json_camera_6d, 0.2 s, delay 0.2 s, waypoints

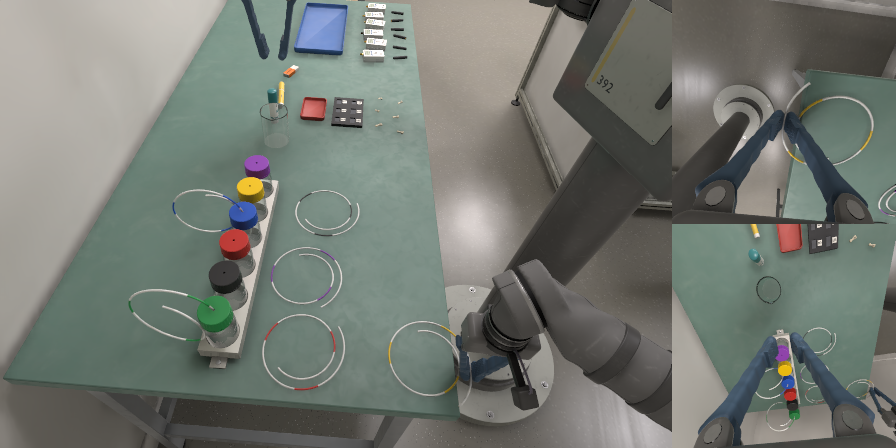R -126 -349 800, -3 64 77, 100 7 -2, 20. L 234 253 689, -3 64 77, -99 -12 6, 2. Camera 1490, 3 -64 -77
{"right": {"position": [-0.126, -0.349, 0.800], "rotation": [0.070, -0.769, 0.636, 0.997, 0.072, -0.022], "gripper": 0.020}, "left": {"position": [0.234, 0.253, 0.689], "rotation": [-0.130, 0.759, -0.638, -0.991, -0.122, 0.056], "gripper": 0.002}}

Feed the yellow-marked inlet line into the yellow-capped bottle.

{"right": {"position": [-0.125, -0.349, 0.800], "rotation": [0.068, -0.770, 0.634, 0.997, 0.071, -0.022], "gripper": 0.020}, "left": {"position": [0.223, 0.226, 0.658], "rotation": [-0.144, 0.757, -0.637, -0.989, -0.134, 0.065], "gripper": 0.000}}
